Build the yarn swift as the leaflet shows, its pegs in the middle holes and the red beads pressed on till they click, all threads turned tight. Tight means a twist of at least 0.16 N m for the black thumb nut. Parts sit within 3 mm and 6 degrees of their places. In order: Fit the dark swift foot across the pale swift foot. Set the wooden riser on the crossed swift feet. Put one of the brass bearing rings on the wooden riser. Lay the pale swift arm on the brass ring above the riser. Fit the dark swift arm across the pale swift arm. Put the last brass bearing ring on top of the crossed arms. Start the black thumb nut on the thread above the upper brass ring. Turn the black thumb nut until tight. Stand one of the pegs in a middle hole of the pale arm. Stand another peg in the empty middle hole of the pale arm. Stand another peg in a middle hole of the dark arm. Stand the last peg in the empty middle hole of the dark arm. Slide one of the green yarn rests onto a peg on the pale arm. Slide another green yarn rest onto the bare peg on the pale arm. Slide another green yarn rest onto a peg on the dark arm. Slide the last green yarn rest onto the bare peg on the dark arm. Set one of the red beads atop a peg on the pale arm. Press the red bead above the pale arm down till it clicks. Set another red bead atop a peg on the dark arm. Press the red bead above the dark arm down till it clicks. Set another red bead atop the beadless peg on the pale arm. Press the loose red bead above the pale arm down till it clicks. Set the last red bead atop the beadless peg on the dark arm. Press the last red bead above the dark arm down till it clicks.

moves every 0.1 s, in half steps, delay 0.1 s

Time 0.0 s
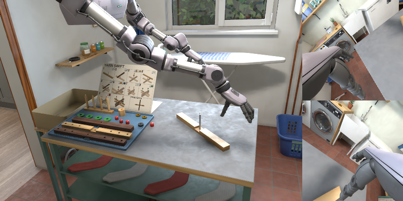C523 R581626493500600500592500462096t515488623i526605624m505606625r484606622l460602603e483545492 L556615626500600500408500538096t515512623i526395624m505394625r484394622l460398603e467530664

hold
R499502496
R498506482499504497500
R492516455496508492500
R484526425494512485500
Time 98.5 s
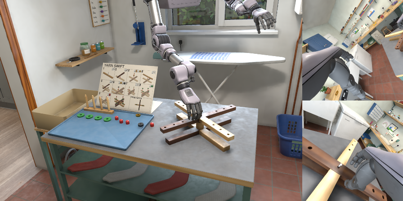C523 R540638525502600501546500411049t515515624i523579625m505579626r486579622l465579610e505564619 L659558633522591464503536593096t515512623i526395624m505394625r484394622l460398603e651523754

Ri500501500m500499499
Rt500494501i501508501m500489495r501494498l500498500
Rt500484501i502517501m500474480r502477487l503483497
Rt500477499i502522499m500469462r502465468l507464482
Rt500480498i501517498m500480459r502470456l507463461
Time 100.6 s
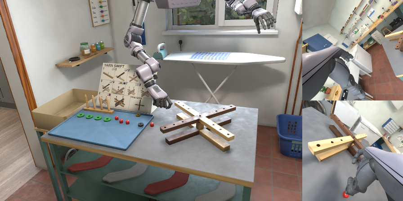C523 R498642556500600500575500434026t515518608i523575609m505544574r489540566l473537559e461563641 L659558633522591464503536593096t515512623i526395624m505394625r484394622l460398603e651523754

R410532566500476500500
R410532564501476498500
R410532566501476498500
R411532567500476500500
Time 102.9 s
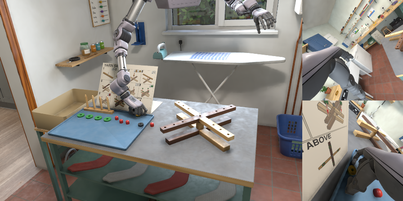C523 R463665582500600500592500462025t515519609i523574610m505544574r489540566l473537559e446554639 L659558633522591464503536593096t515512623i526395624m505394625r484394622l460398603e651523754

hold
hold
Rt500503500i500496500
Rt500505500i499495500
Ri499495500
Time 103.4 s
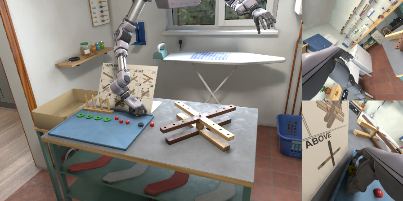C523 R463666582500600500592500462022t515521609i523571610m505544574r489540566l473537559e447554638 L659558633522591464503536593096t515512623i526395624m505394625r484394622l460398603e651523754

Ri499495500
Rt500502500i499495500
Ri499495500
Rt500499500i500499500
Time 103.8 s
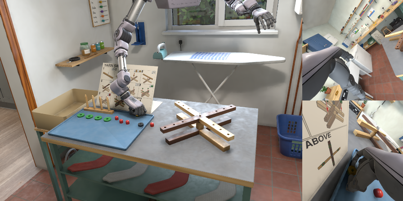C523 R463665582500600500592500461015t515524609i523565610m505544574r489540566l473537559e447554638 L659558633522591464503536593096t515512623i526395624m505394625r484394622l460398603e651523754

Rt500501499i500498498m500500499r500500499
Rt501504498i500496497m500500497r500500497l500500497
hold
R500488500t501505499i500495499m500500497r500500497
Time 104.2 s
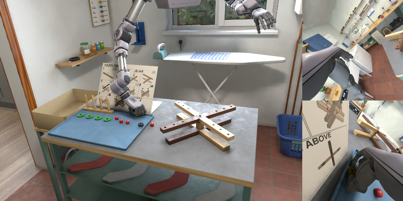C523 R463666582500600500592500462014t515525608i522564609m505544573r489540565l473538559e447554638 L659558633522591464503536593096t515512623i526395624m505394625r484394622l460398603e651523754

R500466500t500504499m500500497r500500497l500500498
R509444493500496500500i500494498m500500497r500500497l500500498
R529432478500488500500t500505499m500500497r500500497l500500498
R556432460500480500500m500500497r500501497l500501498
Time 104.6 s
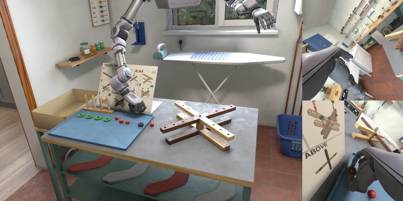C523 R465658581500600500593500463013t515526608i522564610m505544569r489540561l473538555e441551641 L659558633522591464503536593096t515512623i526395624m505394625r484394622l460398603e651523754

R573438449500472500500
R583442442500468500500i500494498m500500497r500501498l500501498
R584442440500468500500
R583444442501468498500t501505498m500500497r500501498l500501498
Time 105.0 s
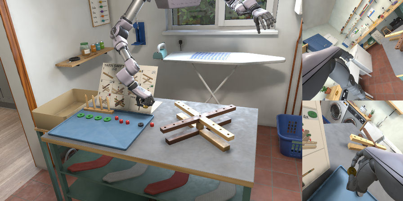C523 R480645570499600500598501483013t515526609i522563610m505544565r488541558l473539553e441550638 L659558633522591464503536593096t515512623i526395624m505394625r484394622l460398603e651523754

R583444442501468498500
R582444441500468500500
R583444444500470500500
R573450449500472500500
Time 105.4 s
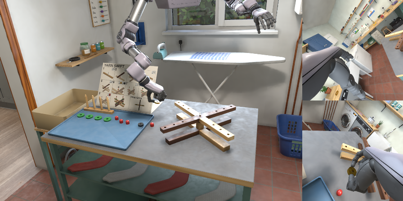C523 R497633558500600500600500506013t515526608i522563610m505544563r488542556l472539551e452555628 L659558633522591464503536593096t515512623i526395624m505394625r484394622l460398603e651523754

R556462460500478500500
R534476476500486500500
R516490491
hold
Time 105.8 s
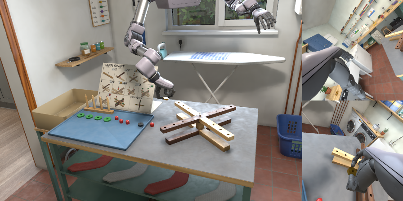C523 R507626551500600500598500519013t515526608i522563610m505544563r488542556l472539551e464558619 L659558633522591464503536593096t515512623i526395624m505394625r484394622l460398603e651523754

hold
B500499501
B500496508
B500490522
B501483539
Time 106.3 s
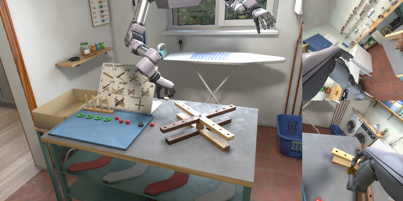C523 R508626551500600500598500520013t515526608i522563610m505544563r488542556l472539551e465558618 L659558633523591464502536593096t515512623i526395624m505394625r484394622l460398603e650523755

B502476553
B503471564
B503468570
B503467574
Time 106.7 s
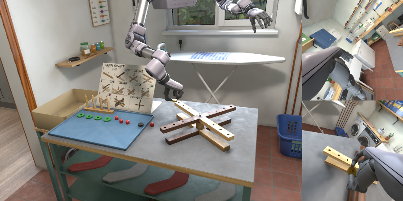C523 R518626544500600500595500531013t515526608i522563610m505544563r488542556l472539551e468558603 L658558643526591467491536593096t515512623i526395624m505394625r484394622l460398603e632523765

B503466574
B503470567
B503473559
B502480546
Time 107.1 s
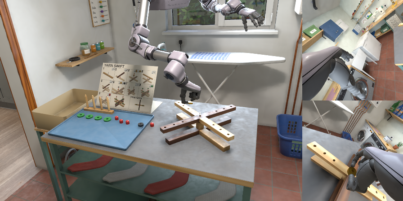C523 R539626533500600500585500552013t515526608i522563610m505544563r488542556l472539551e476558582 L652558663533591474470536588096t515512623i526395624m505394625r484394622l460398603e603523774

B501486532
B500494515
hold
hold
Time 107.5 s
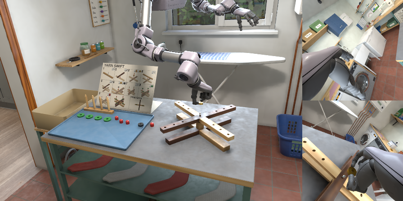C523 R549626531500600500580500561013t515526608i522563610m505544563r488542556l472539551e481558572 L649558671536591477461536585096t515512623i526395624m505394625r484394622l460398603e588523776

hold
hold
R500514500
R502530501
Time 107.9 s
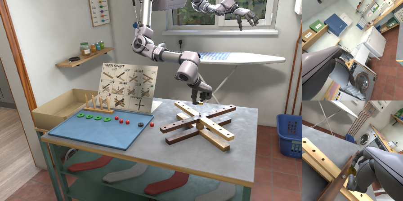C523 R549626531500600500580500560013t515526608i522563610m505544563r488542556l472539551e481558573 L649558671536591477462536585096t515512623i526395624m505394625r484394622l460398603e588523776

R503536499
R503532499
R500520500
hold
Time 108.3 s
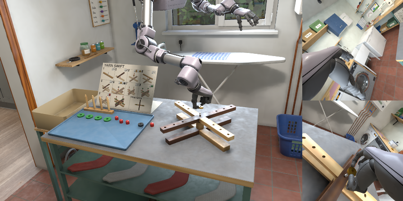C523 R549632531500600500580500560013t515526608i522563610m505544563r488542556l472539551e485559573 L649558671536591478462536585096t515512623i526395624m505394625r484394622l460398603e588523776

hold
hold
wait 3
R501512496499500502500t500505499i500493497m500501500r500501500l500501500
R501522496
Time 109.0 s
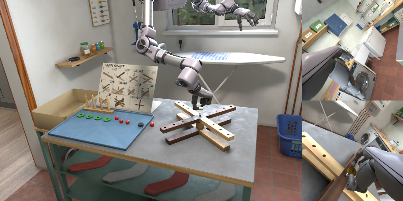C523 R549633531500600500580500560013t515526608i522563610m505544563r488542556l472539551e485559574 L649558671536591477462536585096t515512623i526395624m505394625r484394622l460398603e588523776

R503524497497500501500
R500518500
R500516500
R500516500
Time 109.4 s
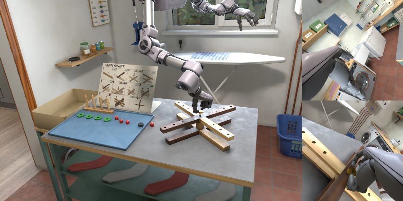C523 R549638530499600499580502560013t515526609i522563610m505545563r488543556l472540551e489560574 L649558671536591478462536585096t515512623i526395624m505394625r484394622l460398603e588523776

hold
hold
hold
R495498502
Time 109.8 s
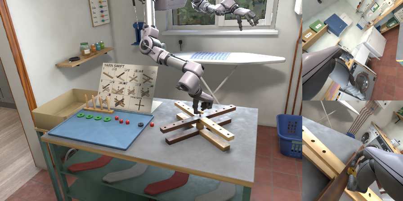C523 R550639530499600499580501560013t514526608i522563609m505545563r488543556l472540551e490560574 L649558671536591477462536585096t515512623i526395624m505394625r484394622l460398603e588523776

R495486502
R496474499
R501468498
R500478500
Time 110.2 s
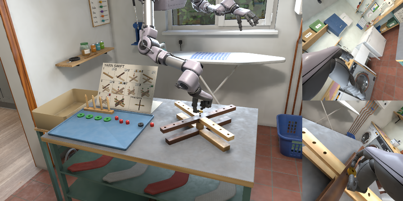C523 R549637530499600498580502560013t514526609i522562610m505545563r488543556l472540551e488560574 L649558671536591478462536585096t515512623i526395624m505394625r484394622l460398603e588523776

R499492502
hold
hold
hold
hold
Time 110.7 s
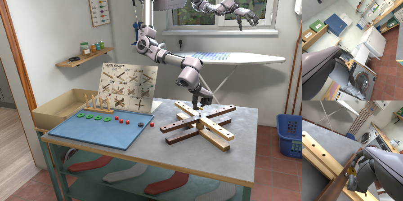C523 R549633530499600499580502560013t514526609i522562610m505545563r488543556l472540551e486559574 L649558671536591477462536585096t515512623i526395624m505394625r484394622l460398603e588523776

hold
R498512499503500499500
R498522499503500497500
R500524500
R502520501
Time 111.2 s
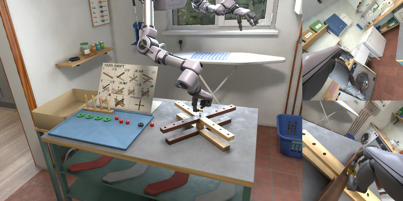C523 R549636530500600500580500560013t514526609i522562610m505545563r488543556l472540551e487559573 L649558671536591477462536585096t515512623i526395624m505394625r484394622l460398603e588523776

R501518498
R500516500
R498512499
hold
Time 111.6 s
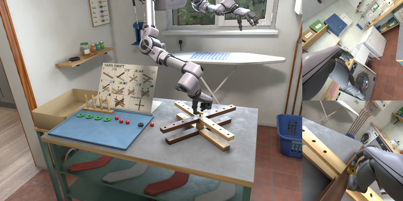C523 R549640530500600500580500560013t515526609i522563610m505545563r488543556l472540551e490559573 L649558671536591478462536585096t515512623i526395624m505394625r484394622l460398603e588523776

hold
R499506497
R499512497
R499518497
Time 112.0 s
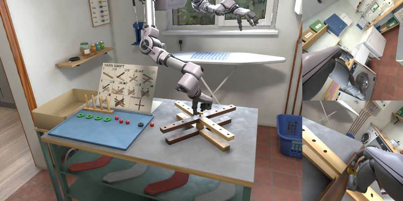C523 R549640530501600500580499560013t515526608i522563610m505545563r488543556l472540551e490559573 L649558671536591477462536585096t515512623i526395624m505394625r484394622l460398603e588523776

R498520499
R498518499t501504499i500495499
Rm500500501r500499501l500499501
R497516501
